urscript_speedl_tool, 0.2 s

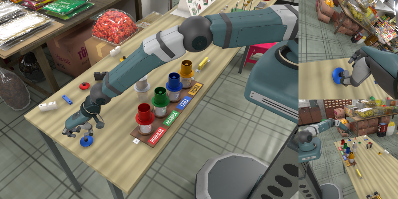R -303 729 525, -3 100 0, -100 -3 -8, 17, tips 17 24 106, 17 69 108, 6 44 74. Base. Camera 775, -3 71 70, 100 5 0

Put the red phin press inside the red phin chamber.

speedl(in_tool([-0.001, -0.002, -0.002, 0.00, 0.00, 0.00]), a=5)
rq_move(209)
set_thumb([0.000, 0.000, 0.000])
set_index([0.000, 0.000, 0.000])
set_middle([0.000, 0.000, 0.000])
set_base([0.120, 0.000, 0.00])
